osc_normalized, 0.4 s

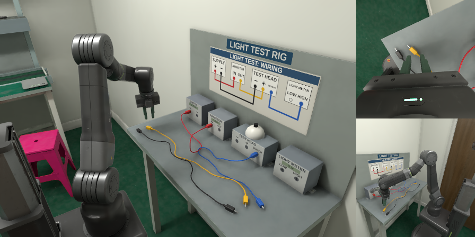R 406 366 943, 4 10 -99, 97 -23 1, 24. Base. Camera 16 -673 1537, 41 77 -49, 87 -49 -4

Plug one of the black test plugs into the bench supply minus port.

[-0.326, 0.040, -0.110, 0.044, 0.007, 0.565, 0.57, 0.000, 0.000, 0.000]
